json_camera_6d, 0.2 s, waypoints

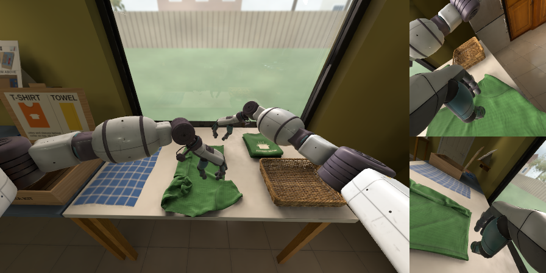R 96 1 861, -21 76 62, -92 -36 14, 28, tips 21 34 153, 30 83 155, 6 82 155. L 28 173 602, -3 82 57, -100 1 -7, 36, tips 21 -30 153, 29 -86 155, 6 -86 155. Base. Head 0 35. Camera 580, 0 -82 -57
{"right": {"position": [0.096, 0.001, 0.861], "rotation": [-0.330, 0.543, -0.773, -0.921, -0.363, 0.138], "gripper": 0.028, "thumb": [0.021, 0.034, 0.153], "index": [0.030, 0.083, 0.155], "middle": [0.006, 0.082, 0.155]}, "left": {"position": [0.028, 0.173, 0.602], "rotation": [0.064, 0.570, -0.819, -0.997, 0.009, -0.072], "gripper": 0.036, "thumb": [0.021, -0.030, 0.153], "index": [0.029, -0.086, 0.155], "middle": [0.006, -0.086, 0.155]}, "base": [0.000, 0.000, 0.000], "head": [0.000, 0.609]}

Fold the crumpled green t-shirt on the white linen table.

{"right": {"position": [0.096, 0.001, 0.861], "rotation": [-0.330, 0.542, -0.773, -0.921, -0.363, 0.139], "gripper": 0.028, "thumb": [0.021, 0.033, 0.153], "index": [0.030, 0.083, 0.155], "middle": [0.006, 0.083, 0.154]}, "left": {"position": [-0.019, 0.174, 0.599], "rotation": [0.043, 0.570, -0.821, -0.999, 0.014, -0.043], "gripper": 0.036, "thumb": [0.022, -0.030, 0.153], "index": [0.029, -0.087, 0.155], "middle": [0.006, -0.087, 0.155]}, "base": [0.000, 0.000, 0.000], "head": [-0.001, 0.609]}
